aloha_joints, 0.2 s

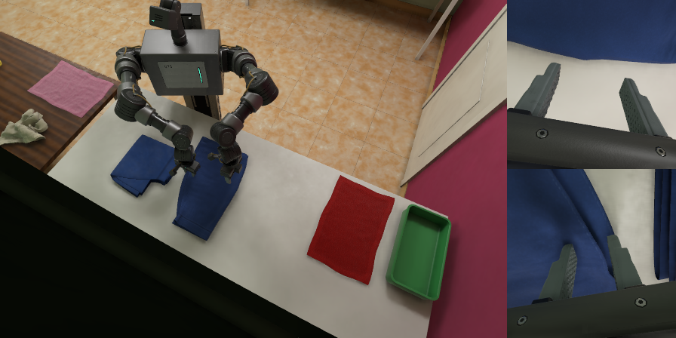R joints 107 -12 -124 75 -63 28 24, 535 13 25, -4 -8 -100, -46 -88 9, 34. L joints 118 20 -124 80 -71 30 -150, 606 233 137, 0 0 -100, -89 46 0, 65. Torso joints 624. Base. Camera 1158 307 1272, -45 2 -89, 2 100 1
[2.056, 0.341, -2.171, 1.396, -1.231, 0.523, -2.612, 0.59, 1.871, -0.204, -2.158, 1.303, -1.096, 0.486, 0.422, 0.31, 0.624, 0.000, 0.000, 0.000]

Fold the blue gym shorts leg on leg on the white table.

[2.056, 0.341, -2.171, 1.396, -1.231, 0.523, -2.612, 0.59, 1.858, -0.203, -2.152, 1.298, -1.102, 0.473, 0.418, 0.31, 0.624, 0.000, 0.000, 0.000]
